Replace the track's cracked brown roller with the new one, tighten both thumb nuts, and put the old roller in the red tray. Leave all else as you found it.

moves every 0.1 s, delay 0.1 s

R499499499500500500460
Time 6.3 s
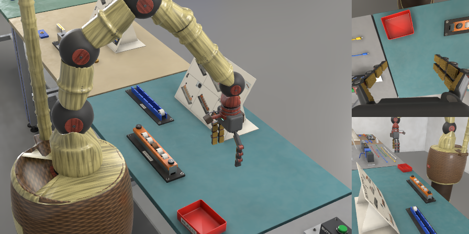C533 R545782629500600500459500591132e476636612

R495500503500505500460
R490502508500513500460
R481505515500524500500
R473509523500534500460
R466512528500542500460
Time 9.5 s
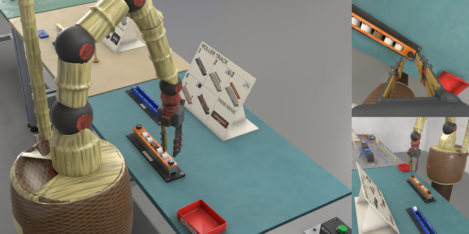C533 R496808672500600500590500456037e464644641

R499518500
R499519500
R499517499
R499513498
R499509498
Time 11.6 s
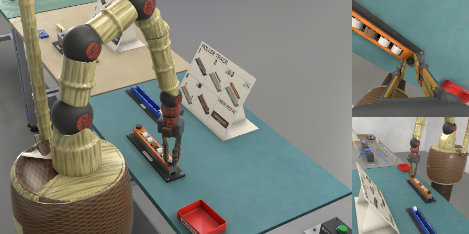C533 R496820673500600500594500466023e470653648

R499498499500451500500
R499498499500445500500
R499498499500444500500
R499498499500444500500
R499498499500444500500
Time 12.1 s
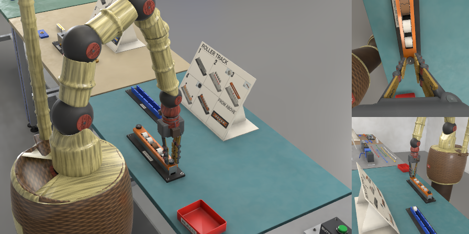C533 R496820673500600500584500555023e470653648

R499498499500444500500
R499498499500444500500
R499498499500444501500
R499498499500444501500
R499498499500444500500
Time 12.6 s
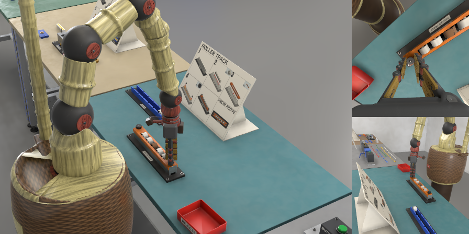C533 R496820673500600500495500600023e470653648

R499498499500444500500
R499498499500444500500
R499498499500444500500
R499498499500444500500
R499498499500444500500
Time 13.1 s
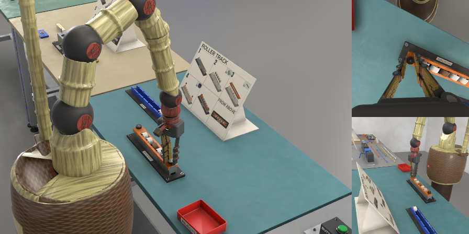C533 R496820673500600500412500547023e470653648

R499498499500444500500
R499498499500444500500
R498498499500444500500
R498498499500444500500
R498498499500444500500
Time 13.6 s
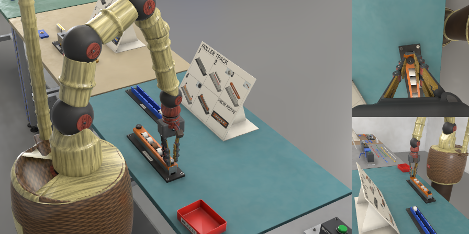C533 R496820673500600500415500447023e470653648

R498498499500444500500
R498498499500444500500
R498498499500444500500
R498498499500444500500
R499498499500448500500
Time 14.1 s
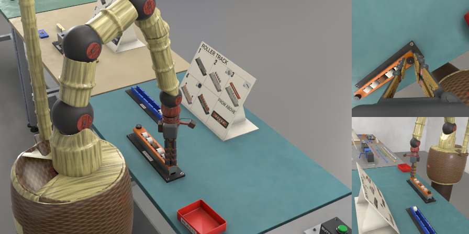C533 R496820673500600500502500400023e470653648

R499498498500467500500
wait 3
R499498499500500500510
hold
R499498498500502500500
R499498498500504500500
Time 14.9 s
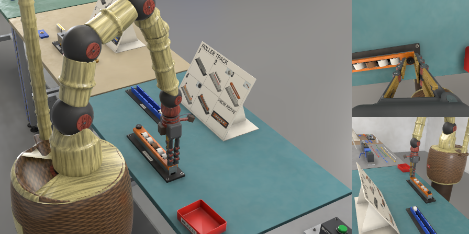C533 R496820673500600500541500409023e470653648

R499498498500510500500
R499498499500519500500
R500498499500535500500
R500499499500549500500
R500499499500555500500
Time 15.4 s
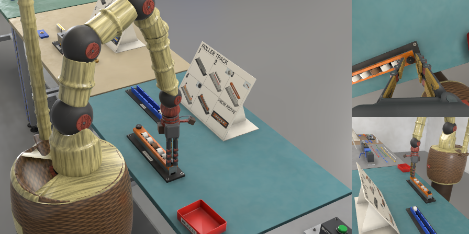C533 R496820673500600500511500401033e470653648

R499499499500556500500
R499498499500556500500
R500498499500556500500
R500498499500556500500
R500498498500556500500
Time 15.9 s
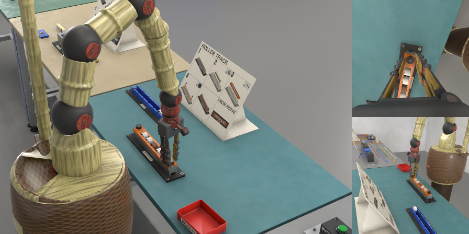C533 R496820673500600500421500439033e470653648

R499498498500556500500
R499499499500556500500
R499499499500556500500
R500498499500556500500
R500498498500556500500
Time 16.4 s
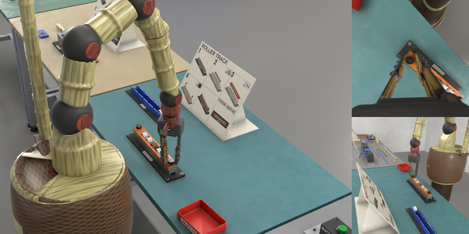C533 R496820673500600500407500538033e470653648

R499498498500556500500
R499499499500556500500
R500498499500556499500
R500498499500556499500
R499498499500556500500
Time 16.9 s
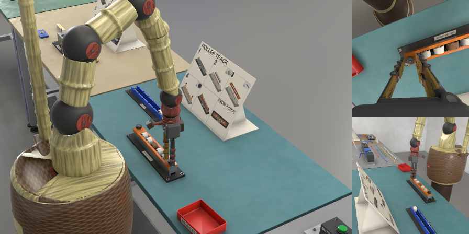C533 R496820673500600500486500599033e470653648

R499499499500556500500
R499499498500556500500
R499499498500555500500
R500498499501556500500
R500498499500556499500
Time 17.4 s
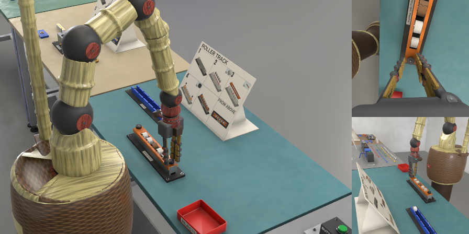C533 R496820673500600499578501563033e470653648

R499498499500556499500
R499498499500556500500
R500498499500552500500
R500499499500533500500
hold
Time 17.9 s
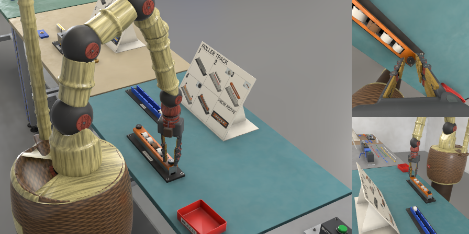C533 R496820673500600500594500466033e470653647

hold
hold
R500498499500500500482
hold
R500498499500499500500
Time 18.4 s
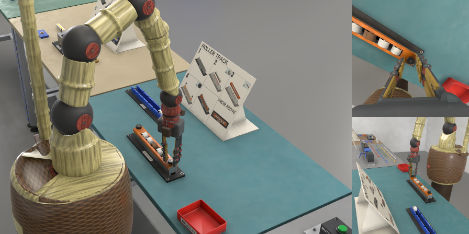C533 R496820673500600500590500456033e470653647

R500498499501497499500
R500498499501490499500
R499498499500480500500
R499499499500465500500
R499498499500452500500
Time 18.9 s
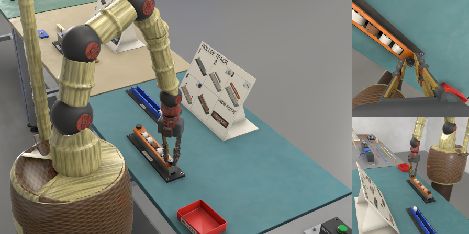C533 R496820673500600500597500477023e470653647

R500498499500445500500
R500498499500444500500
R500498499500444500500
R500498499500444500500
R501498499500444501500
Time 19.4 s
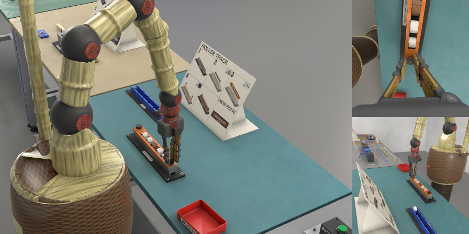C533 R496820673500600500571500570023e470653647

R501498499500444501500
R501498499500444500500
R501498500500444499500
R501498500500444499500
R501498500500444500500
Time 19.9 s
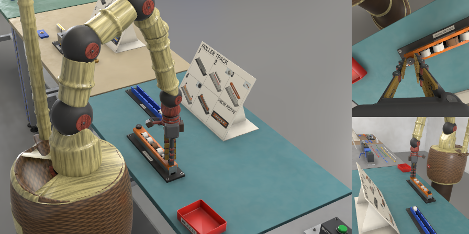C533 R496820673500600500475500597023e470653647

R501498500500444500500
R501498501501444500500
R500498501501444500500
R500498501501444500500
R500498501501443500500
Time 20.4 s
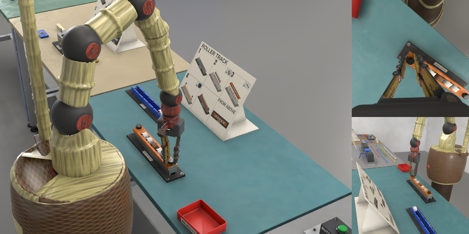C533 R496820673500600499404500528023e470653648

R500498501501443500500
R500498501501444501500
R499498501501445501500
R499498501501444500500
R499498501500444500500
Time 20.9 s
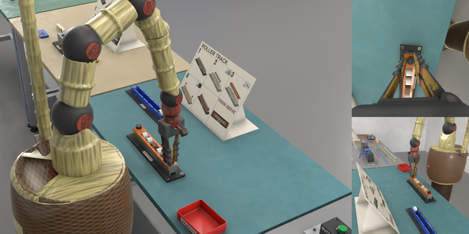C533 R496820673500600500427500431023e470653647

R499498500500444500500
R499498500501444501500
R499498500501444501500
R498498500501448500500
R498498500500467500500
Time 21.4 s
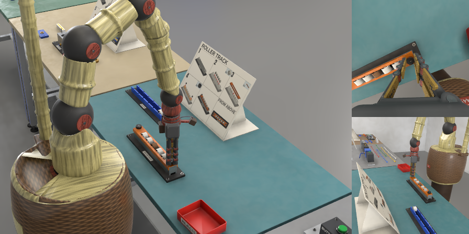C533 R496820673500600500522500402023e470653648

R499498499500488500500
hold
hold
R499498499501500500510
R499498499500500500509
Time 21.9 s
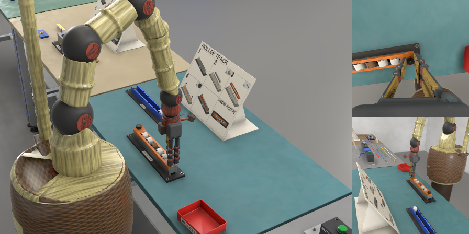C533 R496820673500600500541500409023e470653648

R499498499500501500500
R499498499500504500500
R499499499500511500500
R499499499500520500500
R499499498501535500500
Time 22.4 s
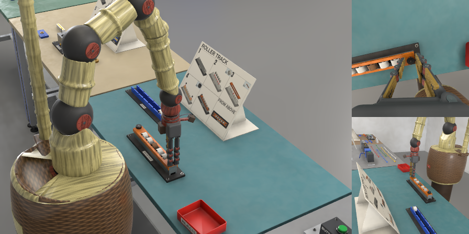C533 R496820673500600499531499405032e470653648

R500498498501548500500
R500498498500554500500
R499498499500555500500
R499499499500556500500
R499499499500556500500
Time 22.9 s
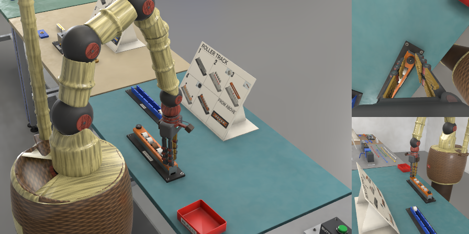C533 R496820673500600500444500417032e470653647

R500498499500556500500
R500498499500556500500
R500498499500556500500
R499499499500555500500
R499498499500555500500
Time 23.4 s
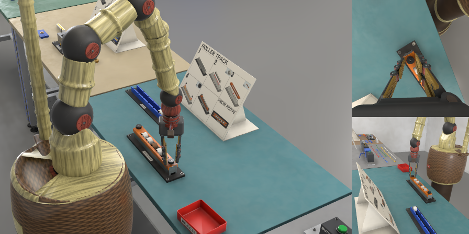C533 R496820673500600500400500507032e470653647

R499498498500556500500
R500498498500556500500
R500499499500555500500
R500499499500555500500
R499498499500556500500
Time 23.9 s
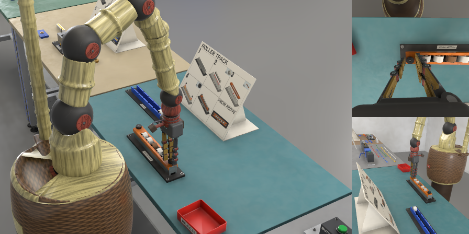C533 R496820673500600500454500589032e470653647

R499498499500556500500
R499498498500556499500
R499499498500556499500
R499499499500556500500
R500498499500555500500
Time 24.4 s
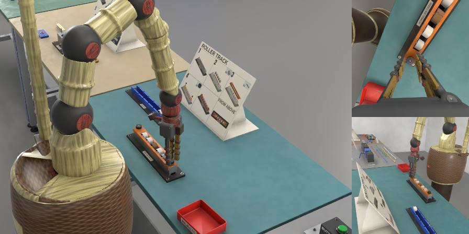C533 R496820673500600500554500584032e470653647

R500498499500555500500
R500498499500556500500
R499499499500556500500
R499499499500556499500
R499498499500552499500
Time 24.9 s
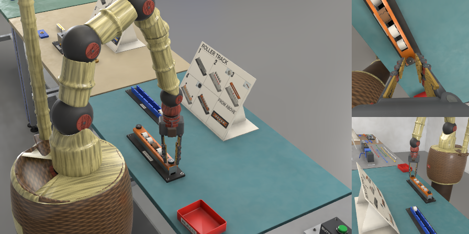C533 R496820673499600500600501497032e470653647

R500498499501532499500
R500498498501512500500
R499499498500502500500
hold
hold
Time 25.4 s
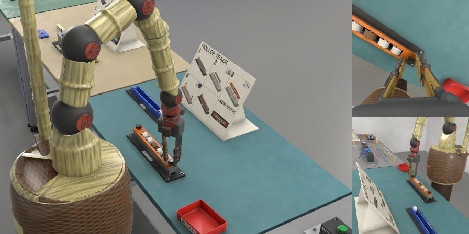C533 R496820673500600500591500459032e470653647

R500498499500500500482
R500498498500499500500
hold
R499498499500497500500
R499498499500490500500
R500498499500480500500
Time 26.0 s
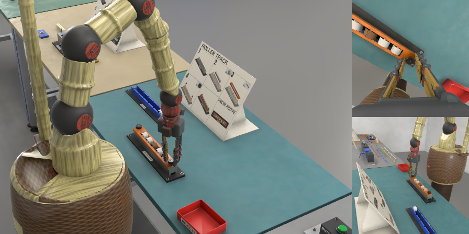C533 R496820673500600500592500461029e470653647

R500499499500465500500
R500498499501452500500
R500498499501446500500
R500498499500444500500
R500498499500444500500
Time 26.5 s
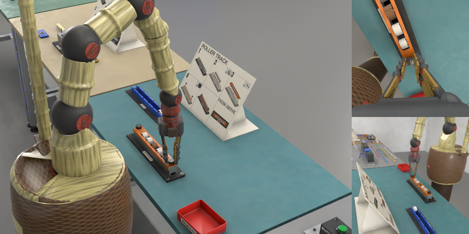C533 R496819673500600500596500528023e470653647

R500498499500444500500
R501498499500444500500
R501498500500444500500
R501498500500444500500
R501498500500444500500
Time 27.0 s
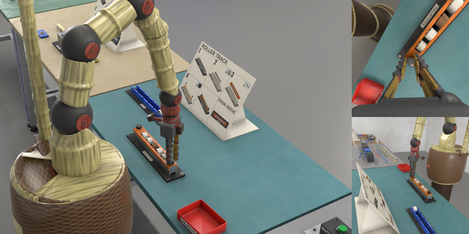C533 R496819673500600500524500597023e470653647

R501498500500444500500
R501498500500444500500
R500498501500445500500
R500498501500445500500
R500498501501444500500
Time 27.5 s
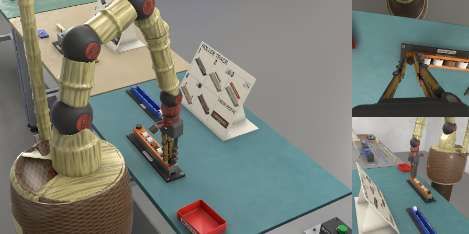C533 R496819673500600500429500571023e470653647

R500498501501444500500
R500498501501444500500
R499498501501444500500
R499498501501444500500
R499498501500444500500
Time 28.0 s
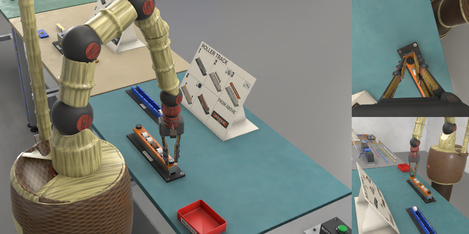C533 R496819673500600500403500475023e470653647

R499498500500444500500
R499498500501444501500
R499498500501444501500
R499498500500444501500
R499498500500444500500
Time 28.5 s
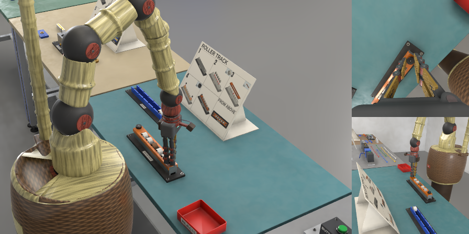C533 R496819673500600500473500404023e470653647

R499498500500448500500
R499498499500467500500
hold
hold
hold
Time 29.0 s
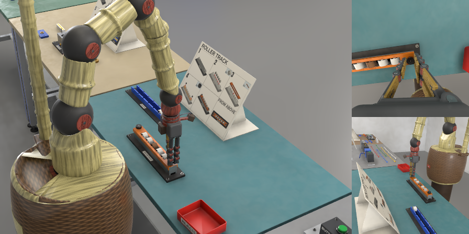C533 R496819673500600499542499409023e470653648

R499499499501500500510
hold
R499498499500501500500
R499498499500503500500
R499498499500510500500
